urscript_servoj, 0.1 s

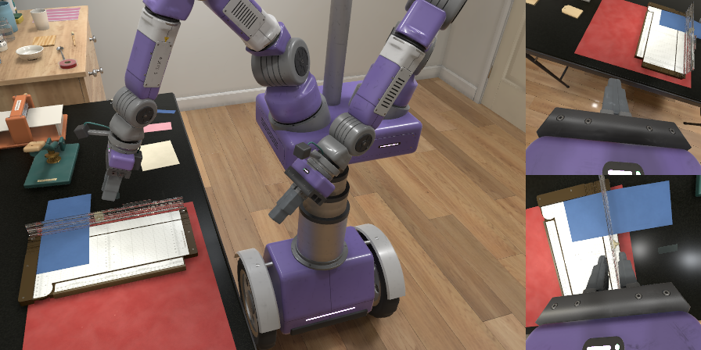R joints 44 19 -36 122 165 1 31, 123 -616 118, 0 -41 -91, -100 0 0, 22. L joints -37 58 6 111 145 18 -8, 349 -284 152, 16 -74 -65, -98 -17 -5, 0. Torso joints 204. Camera 1003 -517 762, -77 24 -59, 29 96 1
servoj([0.7646, 0.3403, -0.6248, 2.1234, 2.8781, 0.0113, 0.5476]) # right
rq_move(196) # right
servoj([-0.6493, 1.0106, 0.1060, 1.9425, 2.5300, 0.3163, -0.1438]) # left
rq_move(255) # left
set_torso([0.204])

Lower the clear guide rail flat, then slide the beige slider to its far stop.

servoj([0.7915, 0.3654, -0.6006, 2.1147, 2.8776, 0.0290, 0.5529]) # right
servoj([-0.6493, 1.0111, 0.1059, 1.9416, 2.5291, 0.3167, -0.1439]) # left
